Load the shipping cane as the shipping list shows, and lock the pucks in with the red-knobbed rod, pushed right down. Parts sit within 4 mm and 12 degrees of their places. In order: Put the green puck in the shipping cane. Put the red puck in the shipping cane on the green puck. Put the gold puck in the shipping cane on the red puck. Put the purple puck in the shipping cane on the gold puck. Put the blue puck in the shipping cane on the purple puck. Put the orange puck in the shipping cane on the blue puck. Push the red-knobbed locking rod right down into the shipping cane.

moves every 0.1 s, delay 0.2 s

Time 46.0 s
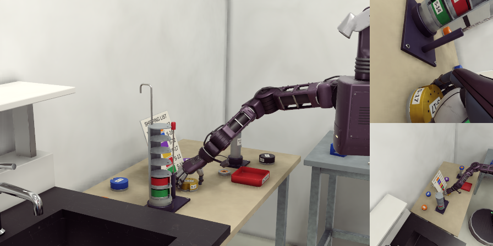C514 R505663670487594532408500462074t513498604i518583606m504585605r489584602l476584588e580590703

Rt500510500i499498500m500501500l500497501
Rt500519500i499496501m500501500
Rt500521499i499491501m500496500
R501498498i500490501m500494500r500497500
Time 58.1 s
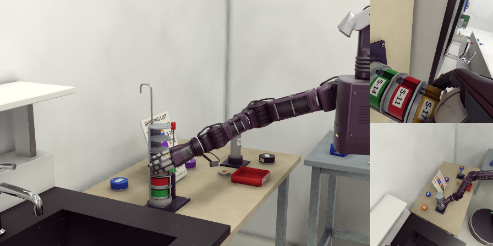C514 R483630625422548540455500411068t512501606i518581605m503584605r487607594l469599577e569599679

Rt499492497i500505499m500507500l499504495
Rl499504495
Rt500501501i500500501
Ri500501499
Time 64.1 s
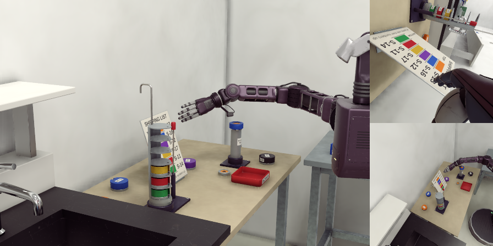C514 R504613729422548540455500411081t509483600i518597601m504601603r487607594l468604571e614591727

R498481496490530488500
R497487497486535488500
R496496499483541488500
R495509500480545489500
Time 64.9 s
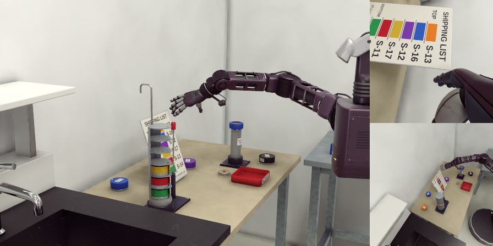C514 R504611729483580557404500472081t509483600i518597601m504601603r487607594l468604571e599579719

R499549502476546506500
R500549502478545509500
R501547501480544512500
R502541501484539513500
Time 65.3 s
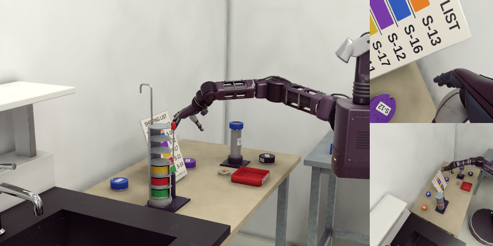C514 R504629729510595529405500532081t509483600i518597601m504601603r487607594l468604571e589583713

R502532500488530511500
R502520500493519508500
R501509499497509504500
R501502499499503502500
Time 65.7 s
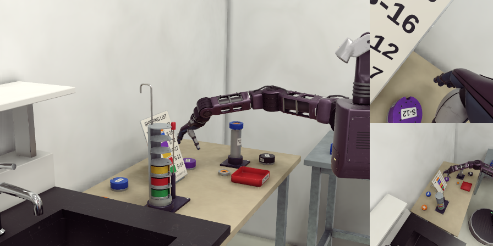C514 R504644729505600505430500571081t509483600i518597601m504601603r487607594l468604571e586591711

hold
hold
R501509499t503506503i499492504m500488502r502484508l503495506
R501520500r502483508l508486514
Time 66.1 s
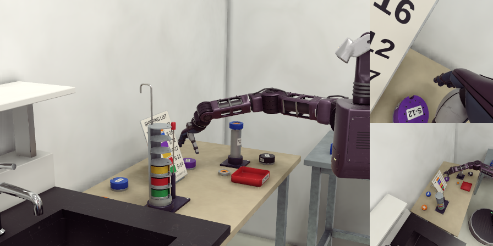C514 R504647729500600500439500580081t509483600i518597601m504601603r487607594l468604571e586593711

R501529500r502487506l508486513e495511496
R501530500r501495502l505491508
R501527499500500500500l502496503
R501523499l500497502
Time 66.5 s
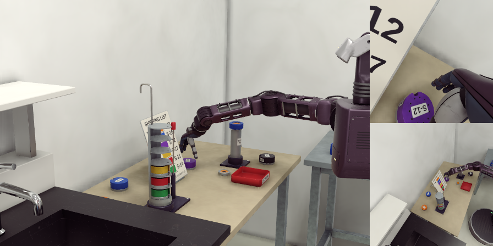C514 R504652729500600500439500579081t512488603i517589604m504591605r489593601l473596580e585596711

R500513499r500499500l500498501
hold
R501499499
hold
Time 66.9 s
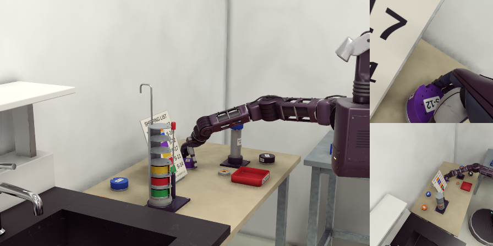C514 R504662730500600500439500579081t512489603i517588605m504590605r490591602l476589585e584600709

hold
Rt500516502i500488501m500488500r500488500l500490504
Rl500489504
Rt500514501i500491501m500489500r500488500
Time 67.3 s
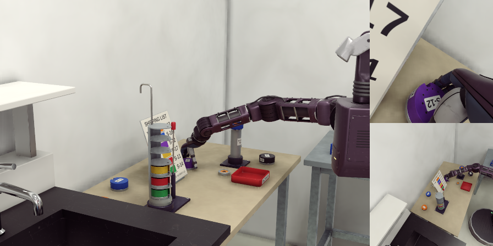C514 R504663730500600500439500579081t512489603i517588605m504590605r490590602l477585587e584600709

Rt500503500i500505500m500498500r500496500l499500500
Rt500503501i500499501m500501500l499505498
Rt500510501i500493501m500499500
Rt501514501i500488501m500497500
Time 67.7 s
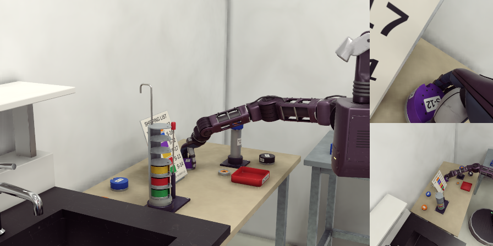C514 R504663730500600500439500579064t512502605i517579606m504578605r490577602l478572592e584600709

Rt501514500
R501496499t501515500i500491500m500496500r500499500l499503499
R501489499i499491500
R500483499l499502499
R501481499i499490501m500495500r500499500
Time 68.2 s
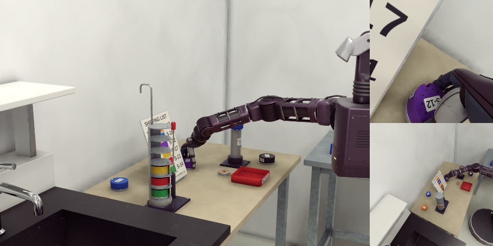C514 R504663730500600500439500579062t512504606i518579606m504579605r490577602l477575592e584600709

R501485498
hold
hold
hold
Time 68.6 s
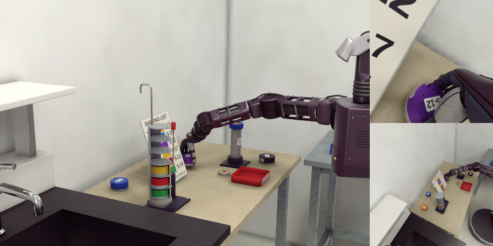C514 R504657730500600500439500579062t513504606i517578606m504578605r490575602l477574592e585597710

R501498499
R501493499e499494500
R501485499e499486500
R501476499e500478500
R501469499e500473500
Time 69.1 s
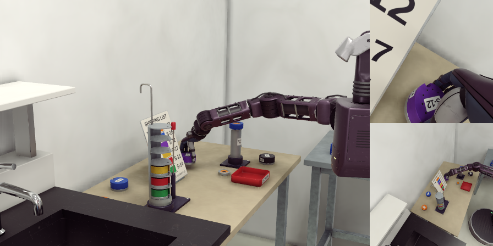C514 R504656730500600500439500579062t513504606i517578606m504578605r490575602l477574592e585596710

R501467499e500472500
R501468499e500472500
R501472499e500474500
R501479499e499477499
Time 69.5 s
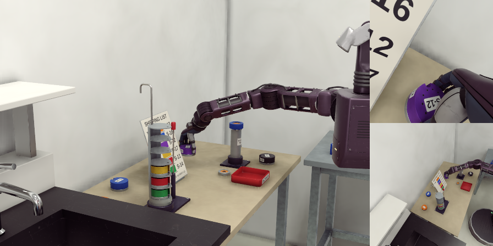C514 R504646730500600500439500579062t513504606i517578606m504578605r490575602l477575592e585587711

R501488499e499486499
hold
R501498499
hold
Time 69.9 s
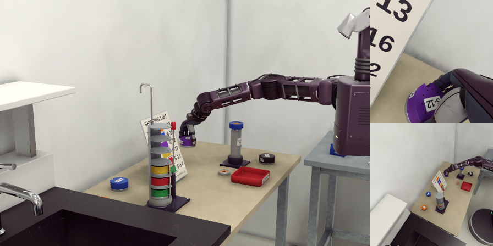C514 R504639730500600500439500579062t513504606i517578606m504578605r490575602l477575592e585578710

hold
hold
R508497489500492500500
R516495478500483500500t500514499i500490500l500501500
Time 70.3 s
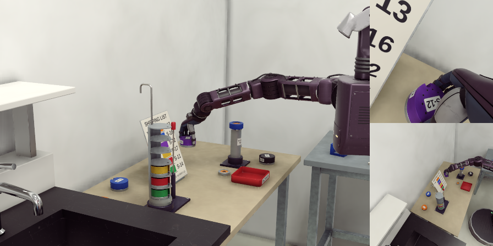C514 R504638730500600500439500579062t513504606i517578606m504578605r490575602l477575592e585578710

R527493463500471500500
R535491453500462500500
R541491445500455500500
R543490442500452500500
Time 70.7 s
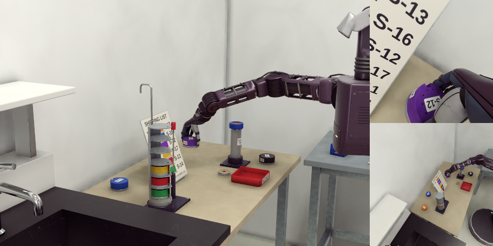C514 R509637723500600500425500567062t512504605i518578606m504578605r490575602l477576591e592577716

R544491440499451500500e535493517
R543491440499452499500
R543491440499452499500
R543492439500451499500
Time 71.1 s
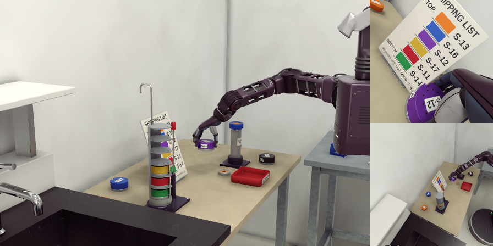C514 R522635705500600501402499521062t512504605i518578606m504578605r490575602l477576591e608575725

R539495438500450500500
R535500436499449500500
R526509434499448499500e473501491
R516518434499449499500e457504482
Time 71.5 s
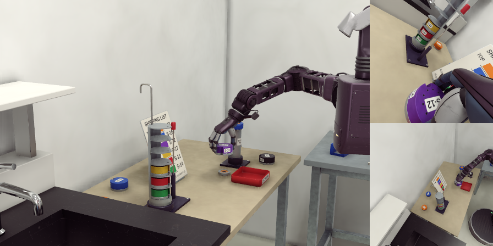C514 R539632681500600501412500453062t512504605i518578606m504578605r490575602l477576591e614573727

R505527436500451499500
R496534438499454500500
R490539442499457500500
R487539447499462500500
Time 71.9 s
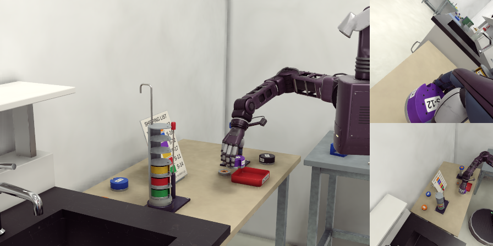C514 R546638657500600501459501409062t512504605i518578606m504578605r490575602l477576591e600575721

R488537456500468500500
R491534465500475501500
R495529477500483501500t501517499i499489500m501494499r500497500l500498500
R497523486500491501500e490515480
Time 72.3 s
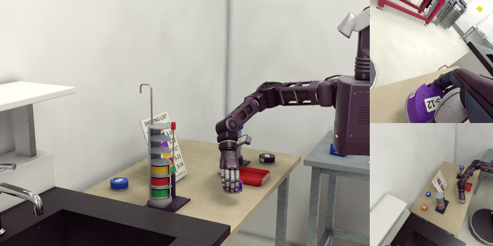C514 R541653637501600500509500400062t512504605i518578606m504578605r490575602l477576591e580587704

R499513494500496501500e495506490
hold
R501500499
hold
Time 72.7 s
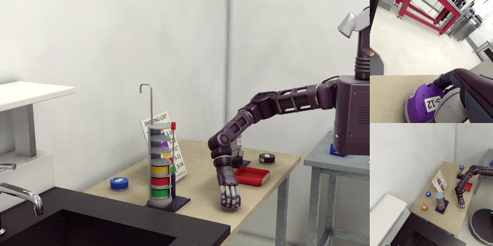C514 R540662631500600500525500403061t512504605i518578605m504578605r490573602l477574591e575594695

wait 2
R501499499500501501500t501513500i499492501m500496500
Rt500504500i500497500m500499500
R501499499500501502500t500499500i500501500m500501500r500501500l500501500
R501499499499502503500t500497500i500503500m500503500r500504500
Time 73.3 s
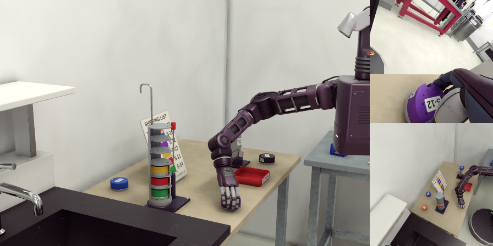C514 R540663631500600500525500403061t513504605i518578605m504578605r490573602l477574591e575594695

R502500500498507509500t500495500i500505500m500505500r500506500l501503500
R503500500498512516500t500487498i500508499m500511500r500516500l500511495
R504500500498514519500t500489498
R504499499499513519500i500505499l499510495e507483515
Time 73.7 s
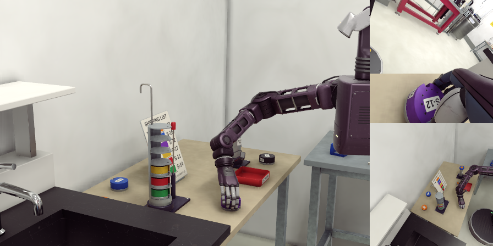C514 R540663630496600499523500403066t513501605i518580605m504580605r490575602l477575591e577594697

R505500497499512518500l499506497e508492512
R506500496498511518500t500499500m499500500e518515514
R506501495499513520500e534547515
R505502497502517524500e545567510
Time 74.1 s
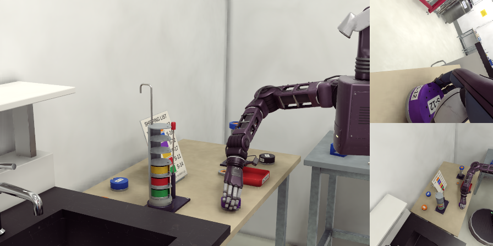C514 R540663631473596500505502400081t513490603i518588604m504590605r490589602l477585587e580589703

R503502498504520528500e547570500
R502502498507523532500
R502502497510525535500
R502501496510524532500
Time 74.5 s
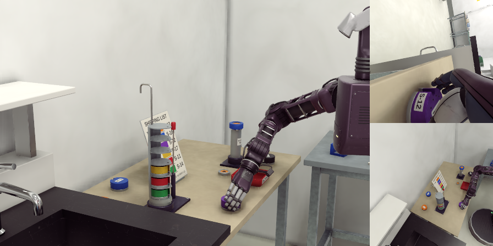C514 R542663629449586507487501401081t512489603i518589604m503590605r490590602l477588586e594610707

R503501496509519525500
R502501497507512515500
hold
R500501500502502503500
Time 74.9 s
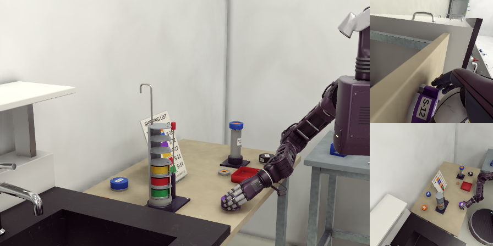C514 R542663629425555536456499410081t512489603i518589604m503590605r490590602l477588586e607630697

hold
hold
R500500499
hold
